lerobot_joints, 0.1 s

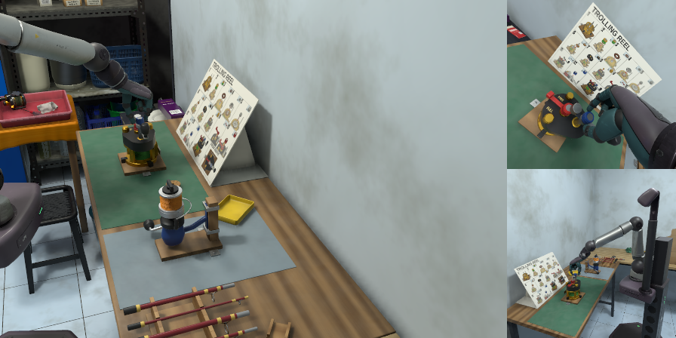R joints -80 14 -28 102 -15 32 36, 379 393 176, 0 0 -100, 88 48 0, 16, tips 12 25 125, 20 67 127, 6 45 69, -10 42 62, -21 40 56. Torso joints 575. Base. Camera 639 -1053 794, 5 88 -48, 100 -5 3
{"j1.pos": -79.6, "j2.pos": 14.1, "j3.pos": -28.5, "j4.pos": 102.0, "j5.pos": -15.5, "j6.pos": 32.4, "j7.pos": 35.9, "grip.pos": 17, "thumb_x.pos": 11.6, "thumb_y.pos": 25.0, "thumb_z.pos": 124.6, "index_x.pos": 19.5, "index_y.pos": 66.9, "index_z.pos": 126.6, "middle_x.pos": 6.5, "middle_y.pos": 45.0, "middle_z.pos": 69.4, "ring_x.pos": -9.8, "ring_y.pos": 41.6, "ring_z.pos": 62.3, "little_x.pos": -21.2, "little_y.pos": 40.1, "little_z.pos": 56.4, "t1.pos": 575.4, "forward.pos": 0.0, "left.pos": 0.0, "turn_left.pos": 0.0}

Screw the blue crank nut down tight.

{"j1.pos": -79.6, "j2.pos": 14.1, "j3.pos": -28.5, "j4.pos": 102.0, "j5.pos": -15.5, "j6.pos": 32.4, "j7.pos": 35.9, "grip.pos": 6, "thumb_x.pos": -0.6, "thumb_y.pos": 32.7, "thumb_z.pos": 124.2, "index_x.pos": 31.2, "index_y.pos": 59.3, "index_z.pos": 126.1, "middle_x.pos": 6.5, "middle_y.pos": 44.9, "middle_z.pos": 68.6, "ring_x.pos": -9.9, "ring_y.pos": 41.6, "ring_z.pos": 61.9, "little_x.pos": -21.2, "little_y.pos": 40.2, "little_z.pos": 56.0, "t1.pos": 575.4, "forward.pos": 0.0, "left.pos": 0.0, "turn_left.pos": 0.0}
